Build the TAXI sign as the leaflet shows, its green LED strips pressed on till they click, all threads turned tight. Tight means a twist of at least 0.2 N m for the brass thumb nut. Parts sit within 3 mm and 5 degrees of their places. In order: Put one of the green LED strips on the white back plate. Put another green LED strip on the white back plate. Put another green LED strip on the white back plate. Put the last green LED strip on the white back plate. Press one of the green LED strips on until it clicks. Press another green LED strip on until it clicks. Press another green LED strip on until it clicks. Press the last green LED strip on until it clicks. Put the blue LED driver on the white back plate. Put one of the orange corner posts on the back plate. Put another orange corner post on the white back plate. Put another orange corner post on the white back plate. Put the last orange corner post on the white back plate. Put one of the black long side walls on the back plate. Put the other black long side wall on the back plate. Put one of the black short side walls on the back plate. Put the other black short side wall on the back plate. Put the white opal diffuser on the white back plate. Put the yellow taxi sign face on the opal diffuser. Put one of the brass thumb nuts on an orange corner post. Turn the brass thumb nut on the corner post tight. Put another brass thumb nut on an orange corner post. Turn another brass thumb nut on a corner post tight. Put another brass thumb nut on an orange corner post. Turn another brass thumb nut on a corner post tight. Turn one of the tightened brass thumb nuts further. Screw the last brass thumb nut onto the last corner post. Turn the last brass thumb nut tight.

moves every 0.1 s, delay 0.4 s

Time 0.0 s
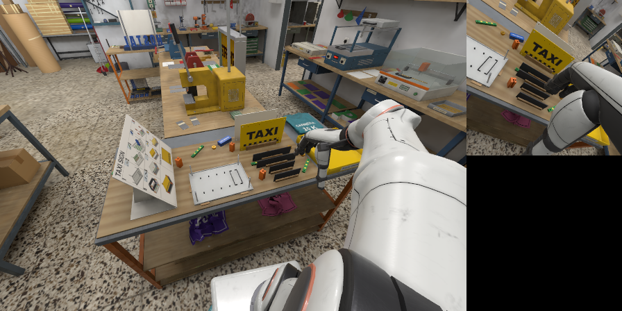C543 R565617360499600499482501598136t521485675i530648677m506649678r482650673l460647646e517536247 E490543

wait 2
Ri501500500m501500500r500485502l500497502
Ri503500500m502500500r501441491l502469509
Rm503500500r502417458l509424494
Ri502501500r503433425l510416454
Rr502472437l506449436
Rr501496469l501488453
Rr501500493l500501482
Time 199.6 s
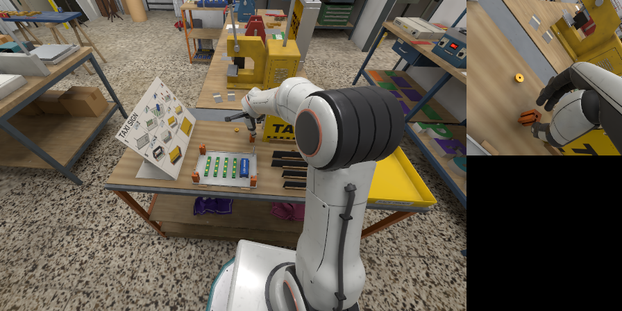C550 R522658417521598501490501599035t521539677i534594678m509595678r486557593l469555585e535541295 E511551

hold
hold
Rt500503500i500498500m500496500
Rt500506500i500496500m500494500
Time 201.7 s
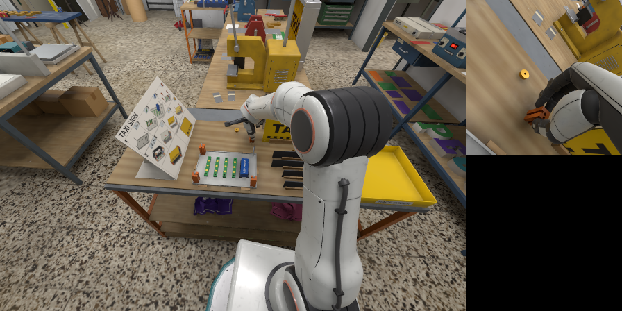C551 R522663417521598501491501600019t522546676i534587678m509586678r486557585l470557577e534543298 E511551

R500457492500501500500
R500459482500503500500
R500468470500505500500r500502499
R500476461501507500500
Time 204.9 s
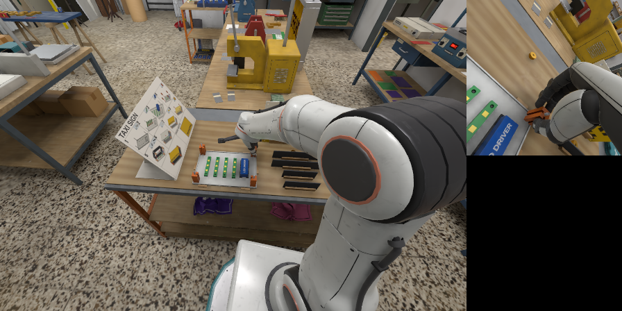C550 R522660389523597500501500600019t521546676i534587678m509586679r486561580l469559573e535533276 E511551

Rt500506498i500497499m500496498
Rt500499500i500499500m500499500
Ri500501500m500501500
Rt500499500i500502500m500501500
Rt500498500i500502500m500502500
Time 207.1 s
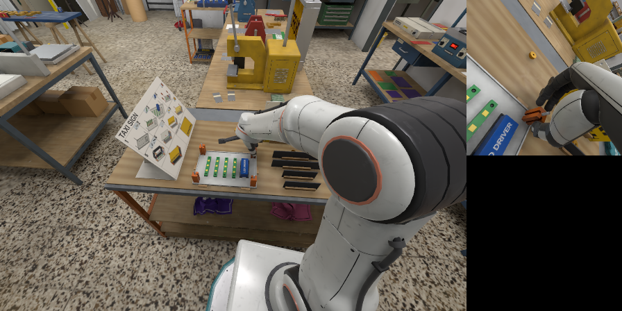C550 R522658389523597500501500600033t521540676i534593678m509594678r486558593l470556584e536533275 E511551

R546499498500501505500t500501500i500499500m500498500r499500500l500499500
R544498497500501505500t500501500m500499500
R543499497500502505500t500505499i500498500m500498499r500500498l501500498
R543499497500502504500t500501500i500499500m500499500r500500501l501500500
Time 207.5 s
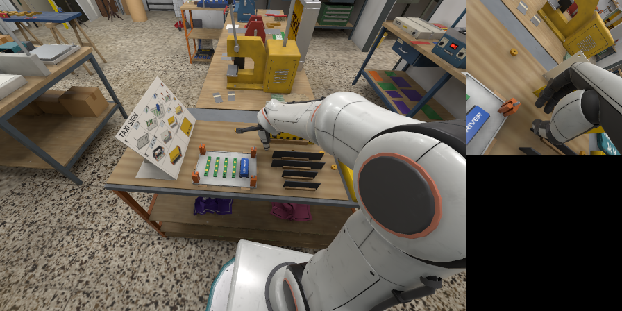C550 R538649388516599499503500600023t521544677i534589678m509588678r486557594l470556585e541531267 E511551

R544503497500502504500t500501500r500500501
R542507497500501505500t500497501i500501501m500501501l500500501
R532512498500501504500t500500501i499500500m499500500
R518515499t500506499i499497499m500497499r500500498l500501498
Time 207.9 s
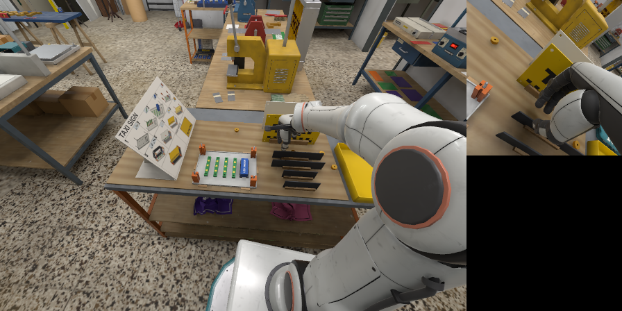C550 R556649388507600499505501600019t521547676i534588678m509587677r486557593l470555584e544531267 E511551

R508512498t500501500i500499500m500499500r500500501l501500500
Rt500498500i501499500r500500501l500500501
R500500499r500500501l500500501
hold
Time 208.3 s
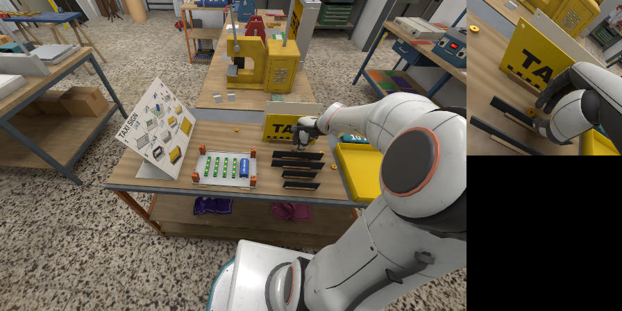C550 R572652387499600499507501600020t521546677i534588678m509587678r486557594l470555584e548532271 E511551

hold
hold
R499499499
R498499499
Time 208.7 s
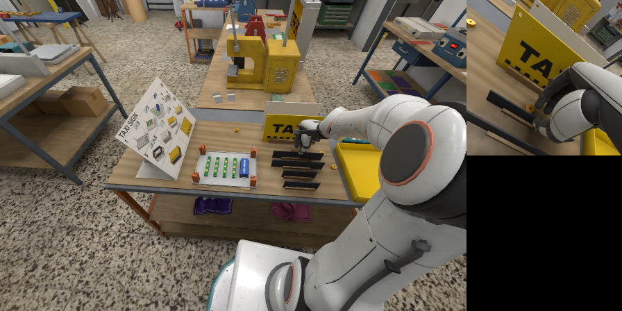C550 R575655387499600499507501600017t521547676i534586678m509585678r486557594l469555585e550533273 E511551

hold
hold
R501509500
R502517499
R502518499m500501500
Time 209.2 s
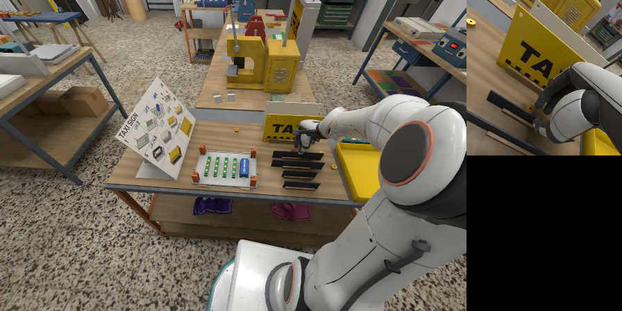C550 R574655387500600499507501600018t521547676i534586678m509585678r486557594l469556585e549533273 E511551

R501512499501500500500
R500507498
hold
R500499499
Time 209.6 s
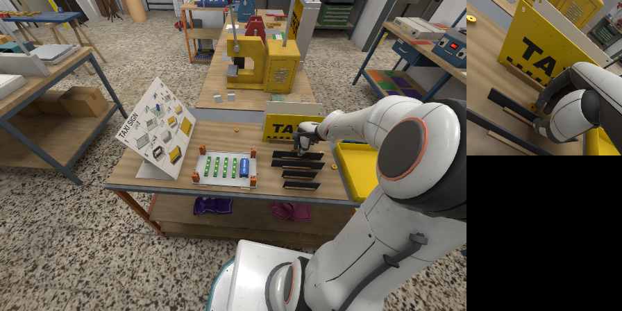C550 R574659387500600499507502600018t521547676i534586678m509586678r486557594l469556585e550533275 E511551

hold
Rt500502500i500498500m500498500
Rt500505500i500496500m500496500
Rm500496500
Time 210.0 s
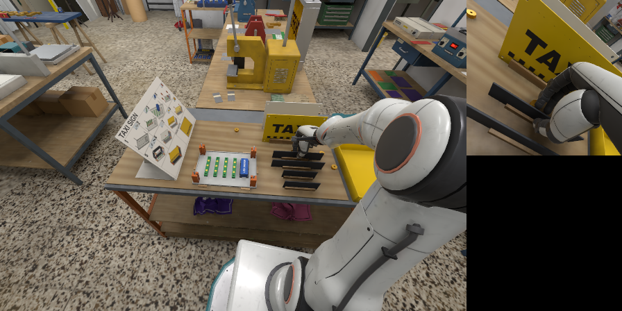C550 R575663387500600499507501600018t521547676i534586678m509586678r486557594l469556585e551534277 E511551

Rt500504500i500496500m500496500
Rt500504500i500496500m500496500
Rt500504500i500496500m500496500
Rt500504500i500496500m500495500
Rt500504500i500496500m500495500
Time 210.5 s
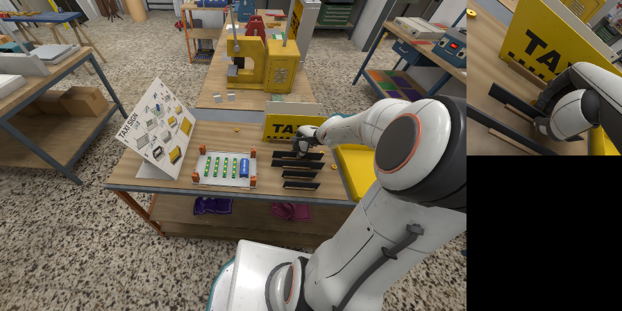C550 R575663387500600499507501600011t521551676i534582678m509583678r486557594l469556585e551534277 E511551

Rt500501500i499500500m500500499
Rt501510497i498497499m500497498r500500498l501500498
Rt502519493i498493497m499493496r500500496l501501496
Rt502524490i498488495m499489495r500500496
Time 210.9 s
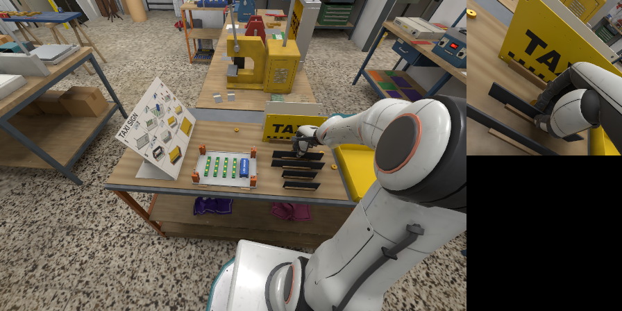C550 R575663387500600499507501600002t522555677i534578678m509578678r486557594l469556585e551534277 E511551

Rr500500496l501501496
Rt502523491i497488495m499488494r500500496l501501497
Rm499489495r500501496l501501497
Rr500501496l500501497
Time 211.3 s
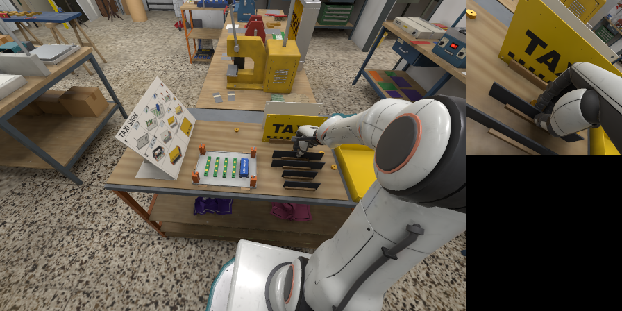C550 R575663387500600499507501600000t522557676i533577678m509577678r486557592l470556582e551534277 E511551

hold
R500496499r500501496l500501497
R500485500
R498472500r499501497l500501497
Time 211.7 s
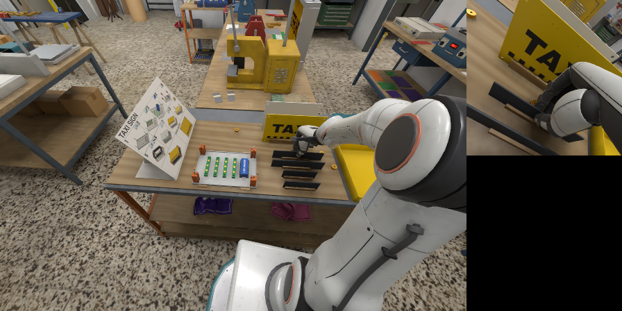C550 R575663387500600499507501600000t521557676i533577678m508577677r486557587l470557578e551534277 E511551

R492461499
R484457499r499502498
R472461501501500500500
R461469502
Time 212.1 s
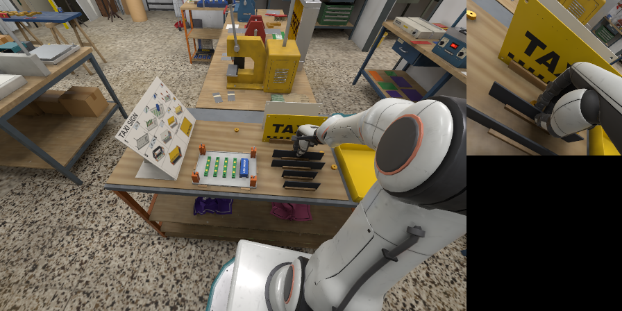C551 R574661387500600499507501600000t521557676i533577678m508577677r486558582l469559574e551533276 E511551

R453480502
R451486502501500500500
R450489502
R450489502
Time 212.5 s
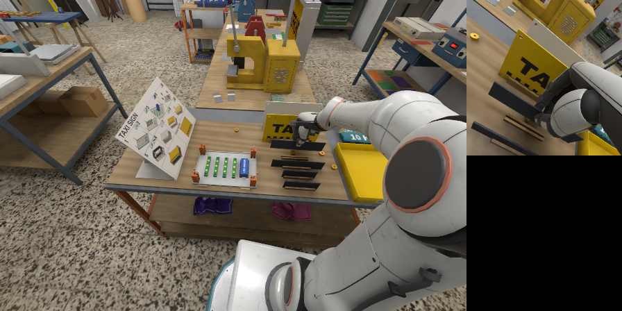C550 R568644387500600501507499600000t521557676i533577678m508577677r485560580l469559572e546531265 E511551

R450488502501500501500
R449488502
R450489502501500501500
R450489502
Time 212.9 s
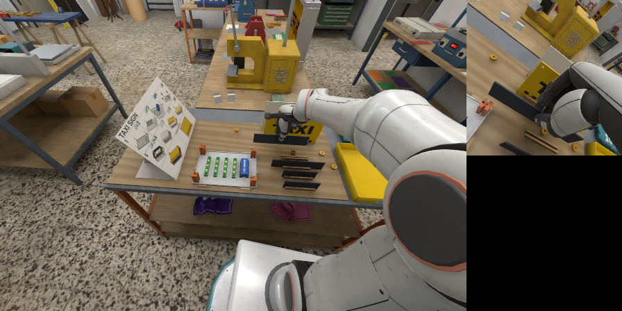C550 R547637388501600502507498600000t521557676i533577678m508577677r485560580l469559572e543530260 E511551

R450488502501500500500
R451489502
R453494502501500501500
R455500501
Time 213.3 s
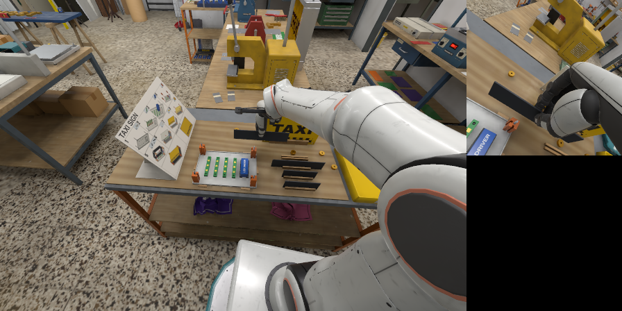C550 R525632390501600503508497600000t521557676i533577678m508577677r485560580l469559572e542530259 E511551

R466510501501499501500
R478518501
R489525500
R496527499
